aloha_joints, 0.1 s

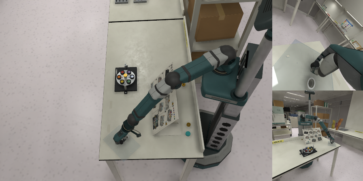R joints -45 86 53 4 0, 561 517 923, 0 0 -100, 71 70 0, 9, tips 15 29 124, 16 62 126, 7 43 70. Torso joints 899. Base. Camera 191 1030 2565, 21 -48 -85, -95 -31 -6
[-0.779, 1.495, 0.918, 0.078, -0.003, 0.09, 0.015, 0.029, 0.124, 0.016, 0.062, 0.126, 0.007, 0.043, 0.070, 0.899, 0.000, 0.000, 0.000]

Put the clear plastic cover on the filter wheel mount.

[-0.779, 1.495, 0.918, 0.079, -0.003, 0.00, 0.016, 0.045, 0.119, 0.018, 0.045, 0.120, 0.007, 0.043, 0.067, 0.899, 0.000, 0.000, 0.000]
